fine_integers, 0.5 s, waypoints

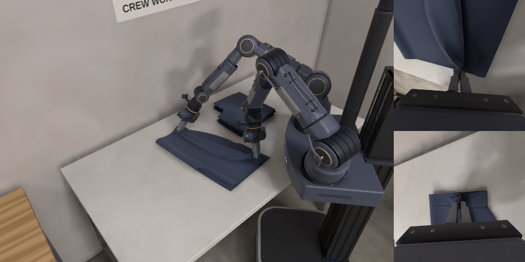R 684 -208 42, 51 16 -85, -52 -72 -45, 7. L 290 -41 51, -17 38 -91, -57 -79 -23, 5. Base. Camera 359 970 983, 15 -77 -62, -99 -16 -5
68431,-20767,4235,-25607,9408,-6188,718,29045,-4075,5075,-26666,7996,3923,477,0,0,0

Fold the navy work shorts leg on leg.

68218,-21041,3307,-24919,9832,-6377,680,28737,-4386,3065,-26219,8248,3917,415,-6,-9,2
